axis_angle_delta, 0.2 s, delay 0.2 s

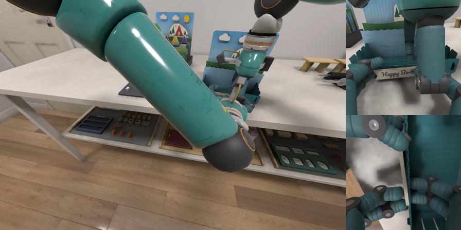R 530 -118 12, 0 -1 -100, 98 -21 0, 6, tips 0 -9 124, 12 14 128, -12 15 128. L 526 -92 29, 96 -20 -19, -22 -97 -10, 79, tips 0 50 146, 12 -39 147, -12 -54 147. Base. Head 11 43. Camera 189 16 231, 72 14 -68, 19 -98 0

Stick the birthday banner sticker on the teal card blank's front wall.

right position: 0.2 0.0 -0.1; rotation: 0.45 0.38 0.81 0.1; gripper: 0.0; thumb: 0.0 0.1 -0.1; index: 0.0 -0.5 -0.2; middle: 0.0 -0.5 -0.2
left position: 0.2 0.0 0.0; rotation: 0.07 -0.36 0.93 0.3; gripper: 6.0; thumb: 0.0 -0.5 0.0; index: 0.0 -0.2 0.0; middle: 0.0 0.9 0.0
base: 0.0 0.0 0.0
